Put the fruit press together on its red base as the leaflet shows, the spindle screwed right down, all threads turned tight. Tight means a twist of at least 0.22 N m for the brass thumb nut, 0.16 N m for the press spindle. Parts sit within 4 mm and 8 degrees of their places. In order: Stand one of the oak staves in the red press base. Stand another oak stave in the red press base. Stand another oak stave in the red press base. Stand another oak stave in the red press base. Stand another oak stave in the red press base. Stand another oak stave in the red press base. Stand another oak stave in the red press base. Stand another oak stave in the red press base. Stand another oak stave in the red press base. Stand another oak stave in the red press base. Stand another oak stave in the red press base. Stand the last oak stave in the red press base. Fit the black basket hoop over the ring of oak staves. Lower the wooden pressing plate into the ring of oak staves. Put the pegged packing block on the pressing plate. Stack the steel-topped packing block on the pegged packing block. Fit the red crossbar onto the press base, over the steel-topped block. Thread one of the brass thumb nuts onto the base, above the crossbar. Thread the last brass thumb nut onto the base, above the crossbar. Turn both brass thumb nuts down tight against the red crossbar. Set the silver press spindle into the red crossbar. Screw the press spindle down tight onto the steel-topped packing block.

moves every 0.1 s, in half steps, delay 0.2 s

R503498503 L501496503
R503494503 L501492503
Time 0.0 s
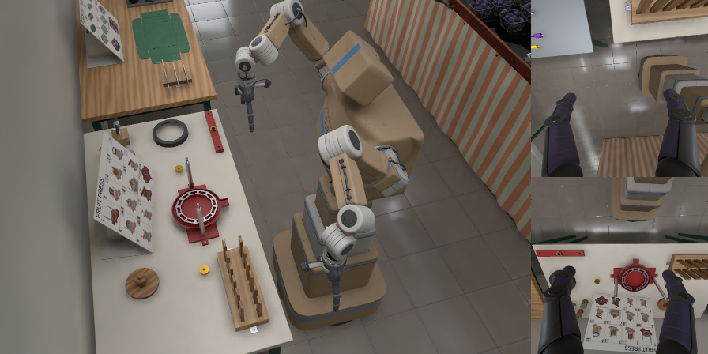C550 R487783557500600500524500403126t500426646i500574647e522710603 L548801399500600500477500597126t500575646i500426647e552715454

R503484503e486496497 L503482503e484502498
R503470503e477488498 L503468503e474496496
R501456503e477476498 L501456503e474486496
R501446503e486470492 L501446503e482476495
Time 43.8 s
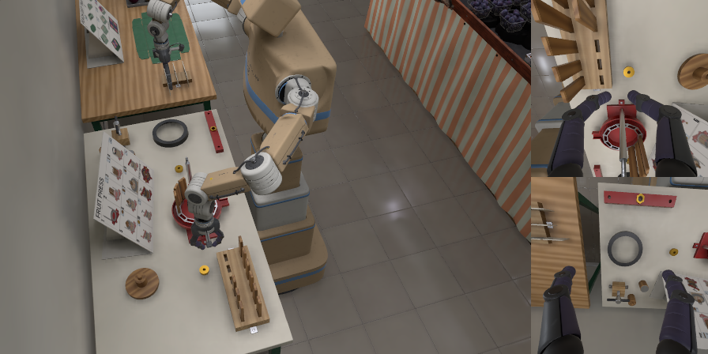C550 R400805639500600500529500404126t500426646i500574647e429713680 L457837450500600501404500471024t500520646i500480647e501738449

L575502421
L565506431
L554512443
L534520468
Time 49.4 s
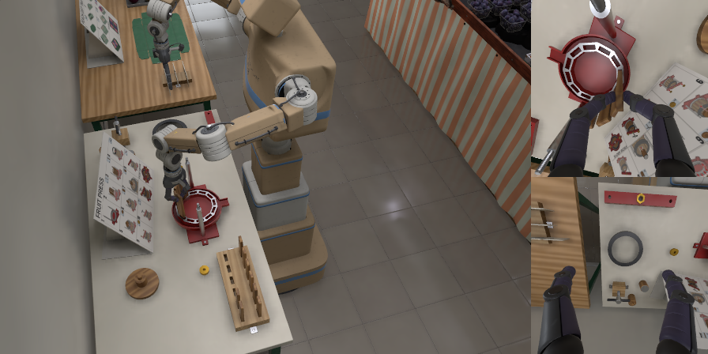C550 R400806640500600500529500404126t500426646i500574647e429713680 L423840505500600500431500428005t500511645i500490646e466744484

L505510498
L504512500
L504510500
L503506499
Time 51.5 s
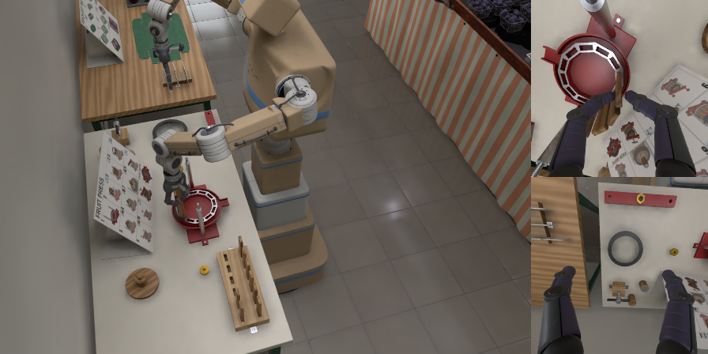C550 R400806640500600500529500404126t500426646i500574647e429713680 L423844504501600500431501427017t500518646i500484647e466747486

L521462427500510500500
L526488403500514500500
L535502391500516500500
L541502393499516502500
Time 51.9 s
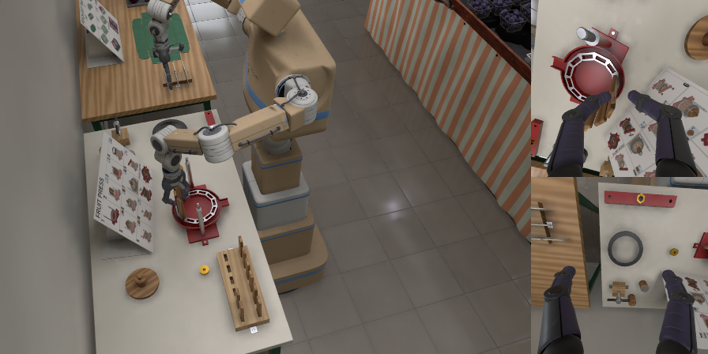C550 R400806640500600500529500404126t500426646i500574647e429713680 L425834496500600500429500430024t500521646i500480647e469740478

L552502396499516502500
L560502403500516500500e548488446
L569504409500516500500
L572502412500516500500
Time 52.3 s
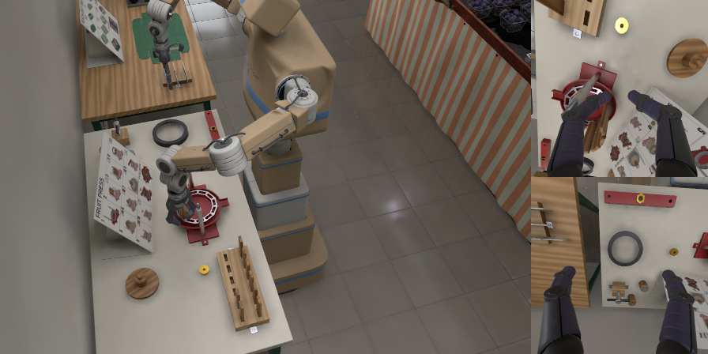C550 R400805639500600500529500404126t500426646i500574647e429713680 L433835474500600500421500439024t500521646i500480647e480739464

L576502413500516500500
L575502415498516499500
L572502416498516499500
L572502416500516500500
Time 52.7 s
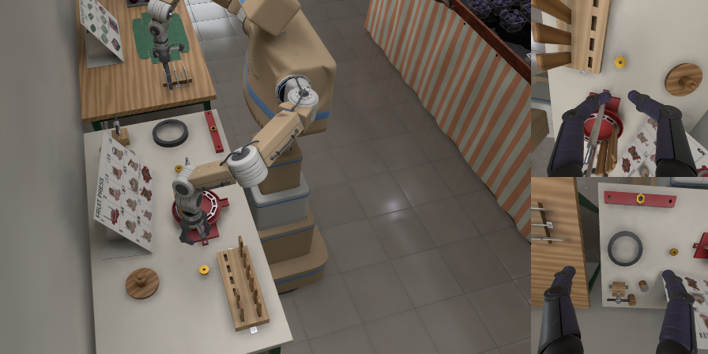C550 R400805639500600500529500404126t500426646i500574647e429713680 L447836455500600500414500448024t500521646i500480647e494737453

L574502417500514500500
L575502415500514500500
L575502415498516499500e549516484
L569502419498516499500
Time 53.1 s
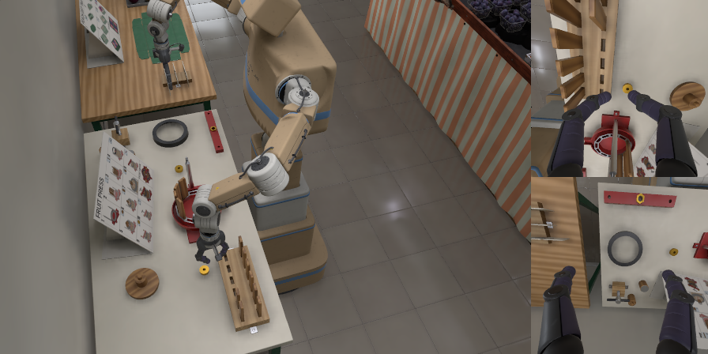C550 R400805639500600500529500404126t500426646i500574647e429713680 L462837437500600500409500458024t500521646i500480647e507736446

L566508427498514499500
L555512440500512500500
L532520467e501522503
L512524490
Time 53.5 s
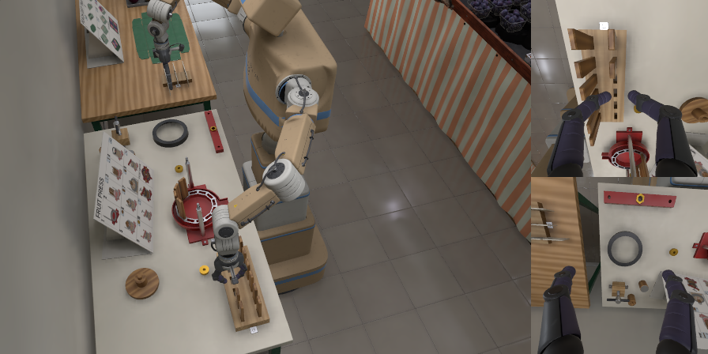C550 R400805639500600500529500404126t500426646i500574647e428713680 L476839422500600500406500467024t500521646i500480647e517739444

L502516501
hold
L501498503
hold
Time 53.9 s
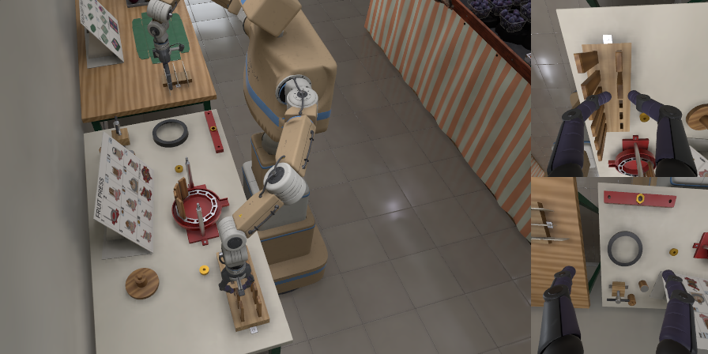C550 R400805639500600500529500404126t500426646i500574647e429713680 L481844415500600501404500471024t500521646i500480647e517742444

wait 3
L500496506
L499496508
hold
hold
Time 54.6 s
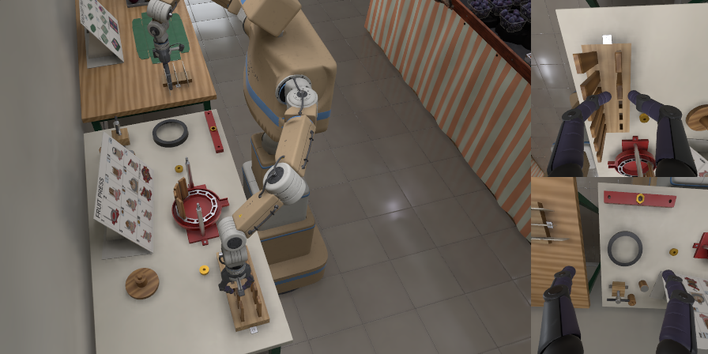C550 R400805639500600500529500404126t500426646i500574647e429713680 L481844415500600500404500471024t500521646i500480647e517742444

L504516501500502500500
L504536501t500496500i500505500
L503536503
L503524503t500496500i500505500
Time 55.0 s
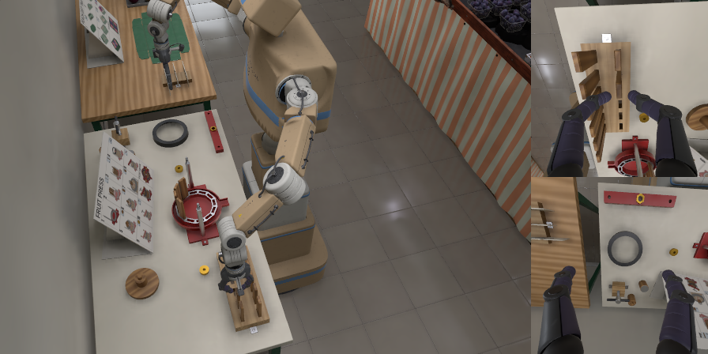C550 R400805639500600500529500404126t500426646i500574647e429713680 L481845416500600500404500471024t500521646i500480647e516743444

L501512503t500496500i500505500
Lt500496500i500505500
L501498503t500496500i500505500
Lt500496500i500505500
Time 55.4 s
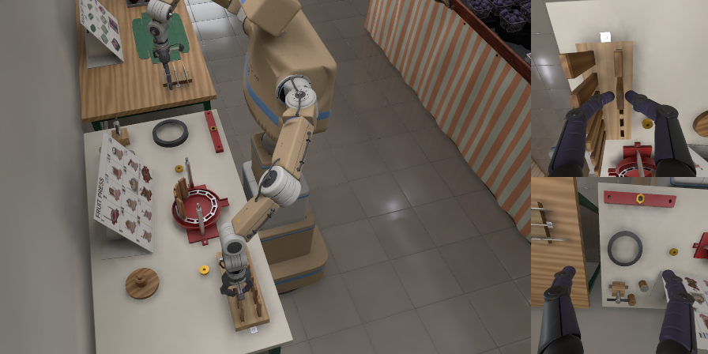C550 R400805639500600500529500404126t500426646i500574647e429713680 L481852416500600501404500472014t500516646i500486647e514747445

L501498503t500501500i500501499
L501496503t500496498i500508496
L503484503t500491496i500515493
L503464503t500487494i500518491
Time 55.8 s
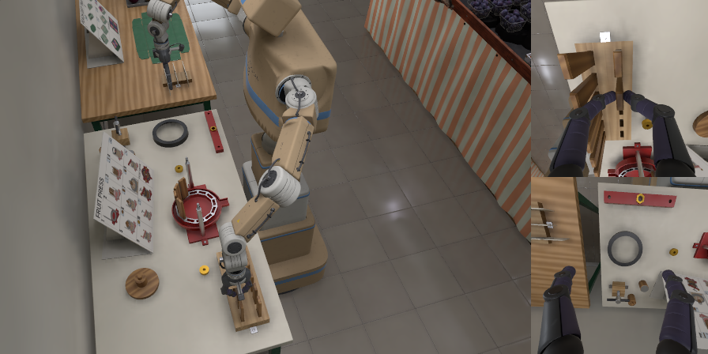C550 R400805639500600500529500404126t500426646i500574647e429713680 L481852416500600500404500472008t500514646i500489647e514747445

L501442503i500517492
L497432507498498499500
L473448532500488500500
L446474559500478500500
